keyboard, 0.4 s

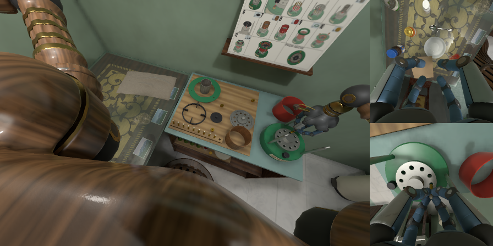R 643 643 265, 7 100 -4, 96 -6 26, 7, tips 0 -13 179, 12 0 179, 0 13 179, -14 0 178. L -695 347 171, 0 100 0, 76 0 65, 50, tips 0 35 179, 35 0 178, 0 -35 178, -34 0 178. Base. Camera 1558, 0 91 42, 100 0 0

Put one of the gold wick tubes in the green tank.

R> a1 f20 w1 k1 x7
